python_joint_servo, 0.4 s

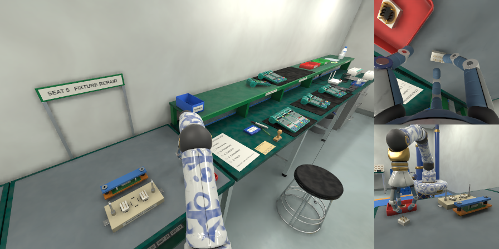R joints 30 51 -2 64 1 65 -45, 572 -303 63, 0 0 -100, 97 24 0, 54, tips 0 -59 146, 20 11 146, -20 11 147. Torso joints 431. Base. Camera 13 99 723, 68 -49 -54, -58 -81 0
arm.servo_j([0.516, 0.897, -0.032, 1.116, 0.023, 1.127, -0.785])
arm.gripper.move(0.054)
arm.move_thumb(0.000, -0.059, 0.146)
arm.move_index(0.020, 0.011, 0.146)
arm.move_middle(-0.020, 0.011, 0.147)
torso.move(0.431)
base.move(0.000, 0.000, 0.000)

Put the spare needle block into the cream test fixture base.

arm.servo_j([0.527, 0.969, 0.043, 0.983, -0.034, 1.185, -1.065])
arm.gripper.move(0.053)
arm.move_index(0.020, 0.012, 0.147)
